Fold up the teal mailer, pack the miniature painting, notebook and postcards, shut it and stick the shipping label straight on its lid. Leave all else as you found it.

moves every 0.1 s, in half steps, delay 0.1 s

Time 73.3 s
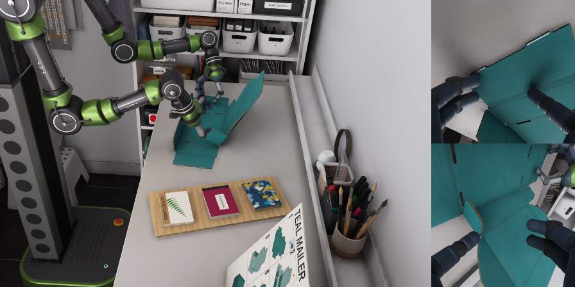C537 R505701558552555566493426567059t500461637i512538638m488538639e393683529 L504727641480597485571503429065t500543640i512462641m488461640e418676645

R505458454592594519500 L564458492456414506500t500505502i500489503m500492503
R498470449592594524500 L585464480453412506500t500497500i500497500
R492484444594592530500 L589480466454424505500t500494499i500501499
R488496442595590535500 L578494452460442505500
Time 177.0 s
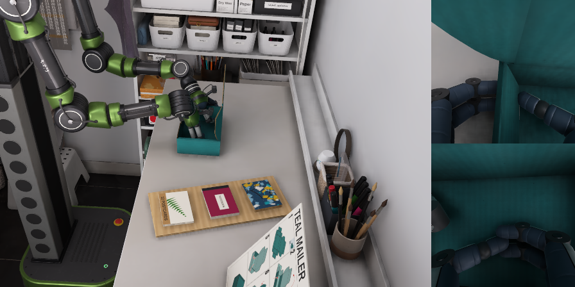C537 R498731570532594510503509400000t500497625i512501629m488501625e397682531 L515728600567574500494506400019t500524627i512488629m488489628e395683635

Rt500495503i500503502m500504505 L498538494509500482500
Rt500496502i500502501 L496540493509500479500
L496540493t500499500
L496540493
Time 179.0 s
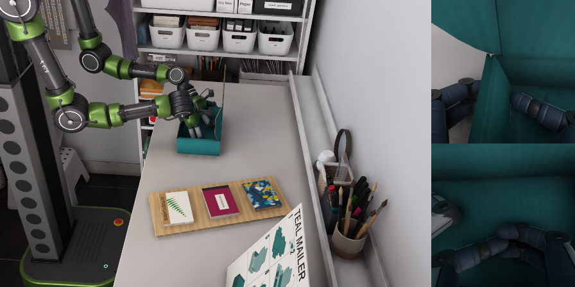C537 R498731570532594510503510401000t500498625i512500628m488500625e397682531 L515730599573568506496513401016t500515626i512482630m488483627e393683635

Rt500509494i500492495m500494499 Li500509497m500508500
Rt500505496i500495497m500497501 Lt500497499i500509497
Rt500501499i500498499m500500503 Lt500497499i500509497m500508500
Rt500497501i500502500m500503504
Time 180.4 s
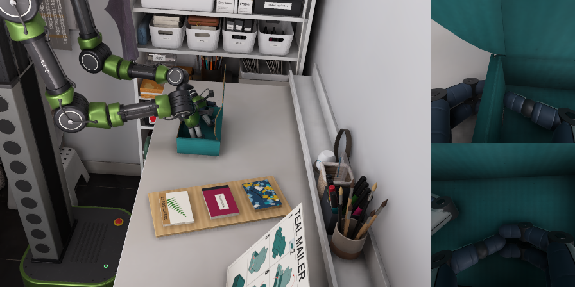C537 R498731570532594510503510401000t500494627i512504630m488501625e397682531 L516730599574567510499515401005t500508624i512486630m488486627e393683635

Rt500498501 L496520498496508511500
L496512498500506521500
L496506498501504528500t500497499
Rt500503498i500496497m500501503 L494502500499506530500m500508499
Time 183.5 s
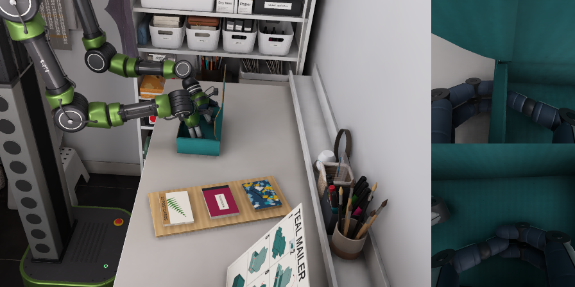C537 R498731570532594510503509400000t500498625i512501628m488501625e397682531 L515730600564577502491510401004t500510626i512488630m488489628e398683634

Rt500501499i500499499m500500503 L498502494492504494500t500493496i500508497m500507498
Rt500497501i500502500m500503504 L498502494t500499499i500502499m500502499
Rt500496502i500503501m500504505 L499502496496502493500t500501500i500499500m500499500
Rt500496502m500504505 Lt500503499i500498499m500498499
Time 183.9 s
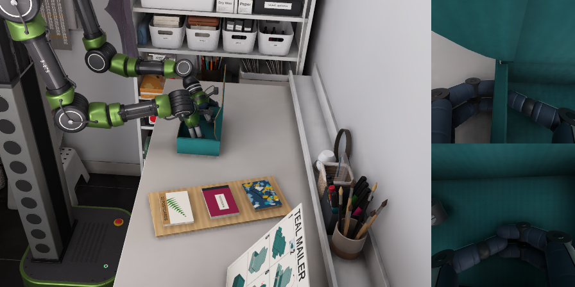C537 R498731570531594510503509400000t500496626i512502629m488501625e397682531 L515729600563577498489506401005t500510627i512487630m488489629e398683635

Lt500504499i500498499m500497499
Rm500505505 Lt500507500i500495499m500495499
Lt500515503i500485500m500485501
Lt500515503i500484500m500484502
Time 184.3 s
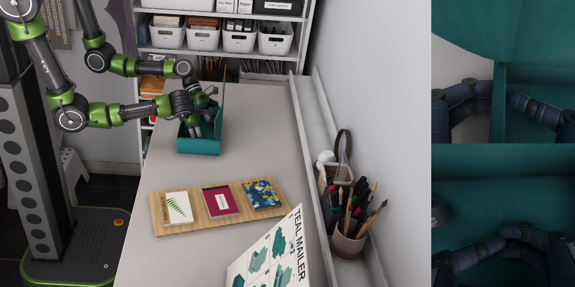C537 R498731570531594510503510401000t500494626i512504630m488501625e397682531 L515729599565576497489506401014t500515626i512483630m488485629e397683635

Ri500499500 Lt500512502i500490500m500489501
Lm500495501
Rt500498501
hold
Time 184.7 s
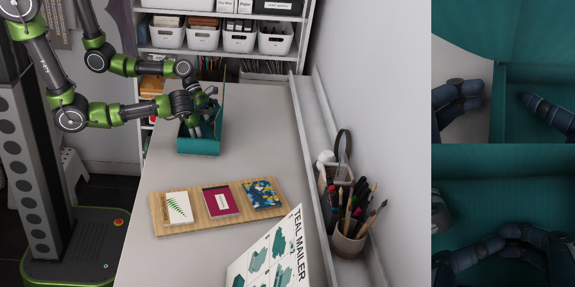C537 R498731570531594510502510401000t500494627i512504630m488501625e397682531 L515729599565576497489506401043t500530629i512470630m488470630e397683635

Rt500498501
Ri500499500
L497504500
Rt500503499i500496498m500501504 L497498500496498495500
R496510501t500509494i500492495m500497501 L498492501493496495500
R489476499t500513491i500489493m500493499 L497486503492494497500
R485440497 L491472502493494501500
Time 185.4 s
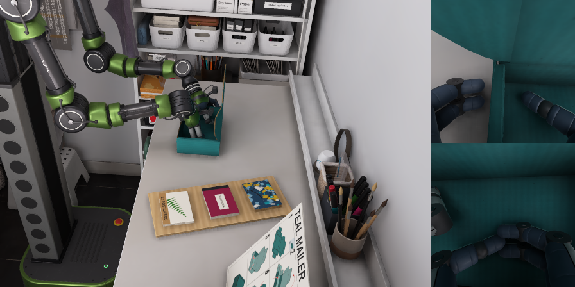C537 R498731570531594510502510400000t500494626i512501629m488501625e397682531 L515728599565575496490504401044t500530629i512470630m488470631e396683635

R485406495i500492494 L471440503492496509500
R484390485500500497500t500508496i500495497m500496500 L451410507494498518500t500507507i500493507m500493507
R493390467495504494500t500490511i500511509m500511510 L439392518498498523500t500508508i500495507m500494507
R504392446489510491500t500464520i500536519m500539521 L445390534t500507507i500494507m500494506
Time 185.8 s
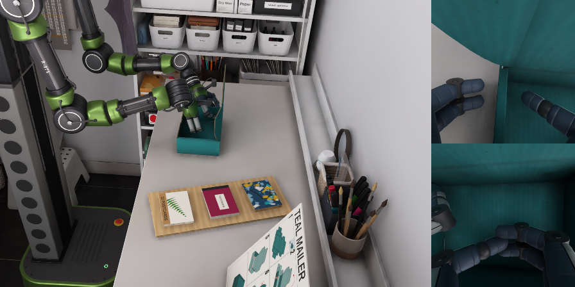C537 R496718570532594511503511401000t500497625i512500629m488500627e395683531 L512720600562578495493499400047t500532631i512468632m488468632e393683636

R516396420484516485500t500451518i500549516m500552518 L462394564500500500500
R520398404480520483500t500453509i500544509m500543509 L477400590497502481500
R515398395477524483500t500471501i500531500m500530500 L482402605497502471500
R507396391477526483500t500487499m500515499 L478398610499500464500
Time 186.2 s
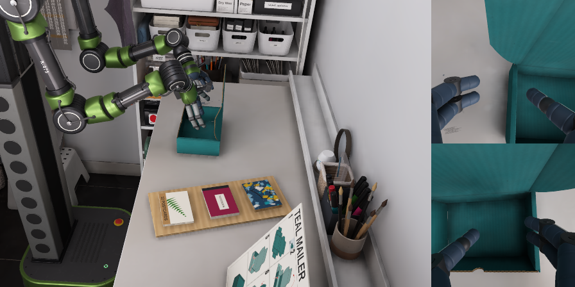C537 R498700557539592501496503400076t500451646i512544648m488546648e396682530 L504701609560579494493498400060t500539638i512462639m488462638e390684637

R497396389477530483500i500508499 L472396608500500463500
R489396388477532483500 L471406593503500466500
R479398389479532484500 L481440558502500477500
R472402390480534483500
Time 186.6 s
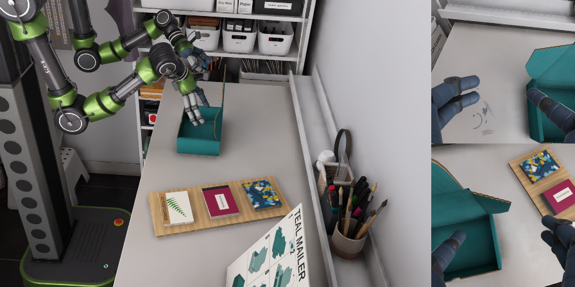C537 R499682538547586482479492403104t500439645i512560647m488560647e399682528 L501683627576565493491499400060t500539638i512462639m488462638e383684638

R469410395481536484500 L497494505
R483432406487536488500
R527474427499534498500
R572518446512532508500
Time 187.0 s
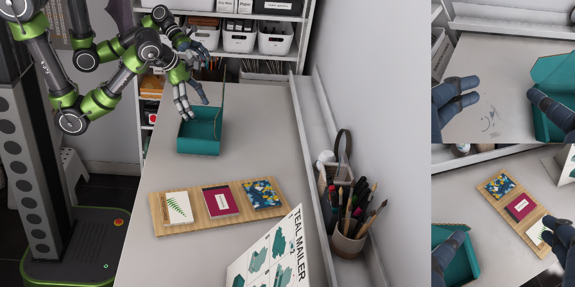C537 R495666519549579464459485410105t500439645i512560647m488560647e401681526 L500680630578562493491499400060t500539638i512462639m488462638e381684638

R608554460522532513500
R622574467527532514500
R625584467530534514500 L500500500
R620588466533536514500
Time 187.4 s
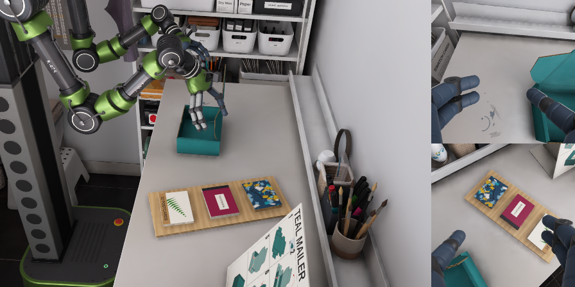C537 R510672511537586464443490419105t500439645i512560647m488560647e413677524 L500680630578562493492500400060t500539638i512462639m488462638e381684638

R615592462533538514500
R611596461534542515500
R604602456536548517500
R596604452538552517500
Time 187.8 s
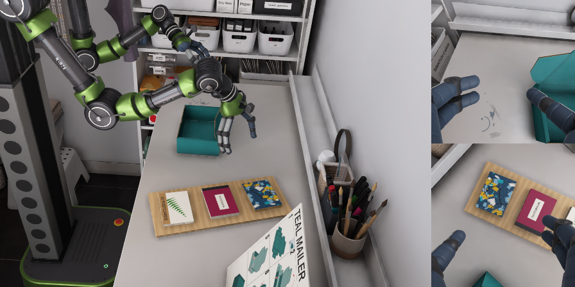C537 R531688505521595475426498433105t500439645i512560647m488561647e428669519 L500680630578562493492500400060t500539638i512462639m488462638e381684638

R579604451540556519500
R562600450538558517500
R538574462529546512500
R517540480515526505500
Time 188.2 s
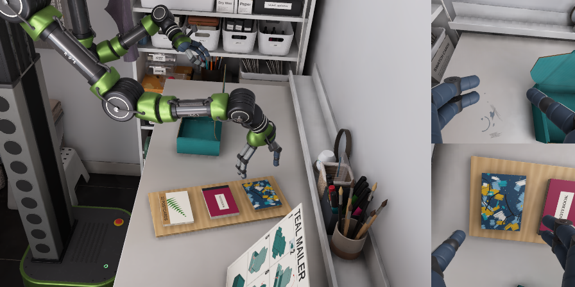C537 R546707497503600493408500460105t500439645i512560647m488561647e443656512 L500680630578562493492500400060t500539638i512462639m488462638e381684638

hold
hold
hold
hold
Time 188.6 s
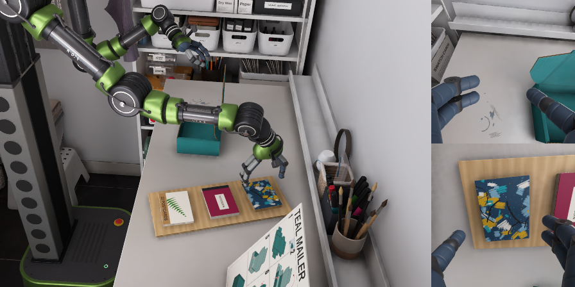C537 R548712494500600500404500471105t500439645i512560647m488561647e447651510 L500680630578562493492500400060t500539638i512462639m488462638e381684638

hold
hold
L497498503
hold
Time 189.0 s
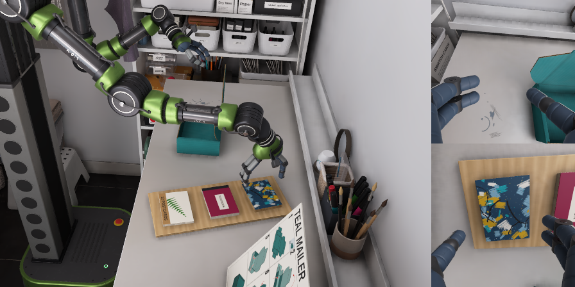C537 R548712494500600500404500471105t500439645i512560647m488561647e447651510 L500680630578562493492500400060t500539638i512462639m488462638e381684638

hold
hold
hold
R496522498
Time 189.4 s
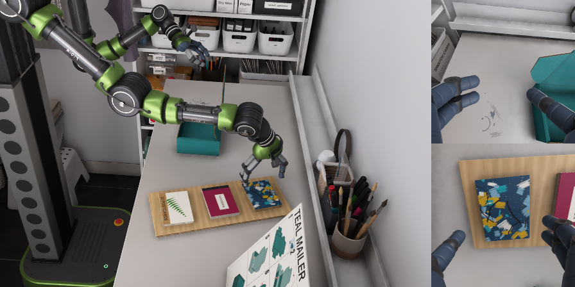C537 R548712494500600500404500471105t500439645i512560647m488561647e447651510 L500680631578562493492500400060t500539638i512462639m488462638e381684638

R493546495
R490562495
R492560494500502500500
R495550497
